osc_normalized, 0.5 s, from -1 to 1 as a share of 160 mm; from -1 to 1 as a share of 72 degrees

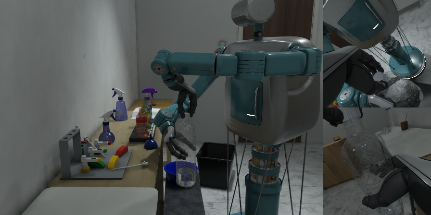R 469 69 832, -48 72 -50, 83 56 0, 63, tips 16 9 125, 21 87 127, 4 87 125. L 475 61 978, 0 0 -100, 96 30 0, 21, tips 16 -27 124, 24 -62 125, 6 -66 125. Base. Camera 1001 952 1225, -42 -88 -21, -90 43 -2

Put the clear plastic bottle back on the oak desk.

[0.000, 0.000, 0.000, 0.000, 0.000, 0.000, 0.07, 0.000, 0.000, 0.000, 0.000, 0.000, 0.000, 0.000, 0.000, 0.000, 0.000, 0.000, 0.000, 0.000, 0.000, 0.000, 0.88, 0.007, 0.000, -0.005, 0.001, -0.004, -0.007, -0.002, 0.001, 0.000, 0.000, 0.000, 0.000]
